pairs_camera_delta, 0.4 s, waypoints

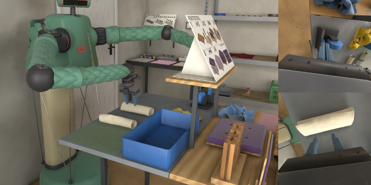R -46 60 1589, 11 87 49, 87 15 -47, 45. L 472 -42 1779, -23 97 -1, -55 -14 -83, 2. Base. Camera 1385, 2 -96 -28

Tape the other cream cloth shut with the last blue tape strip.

R: position x=+0 y=+1 z=+0 | L: position x=-11 y=+7 z=-14 rotation rx=+13.7 ry=+3.1 rz=-9.7 grip=-2 | base forward=+0 left=+0 turn_left=+0.0
